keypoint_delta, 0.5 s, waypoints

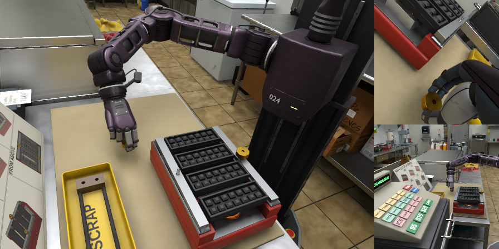R -104 438 489, 0 100 0, 50 0 -87, 22, tips 12 21 104, 20 56 105, 6 56 105, -8 35 48, -18 34 44. Base. Camera 484, 7 60 80, 99 -11 0

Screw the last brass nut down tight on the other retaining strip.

R538428459505500485497500514t501515496i499492498m500493498r500500500l501499501 B501500501
